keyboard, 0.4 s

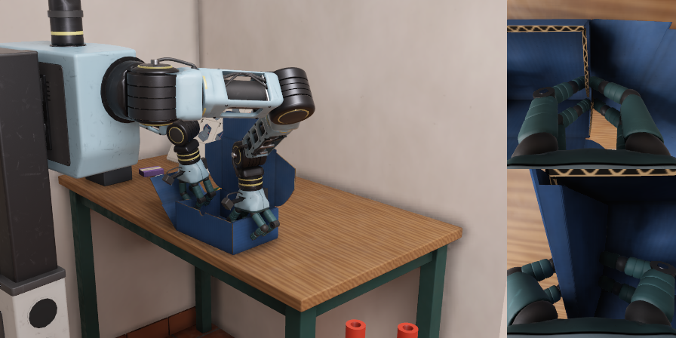R -1 595 1426, 4 100 -4, -70 6 71, 21, tips 19 -21 108, 19 16 108, -19 16 108, -19 -21 108. L -147 560 1583, 15 98 14, -69 0 73, 0, tips 18 3 127, 19 -11 128, -19 -7 126, -19 7 127. Base. Camera 611, 0 28 96, 100 0 0

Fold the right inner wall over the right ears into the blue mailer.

R> d1 f1 i5 j4 x19 thumb 0 1 0 index 0 -4 -4 middle 0 -3 -3 ring 0 2 0
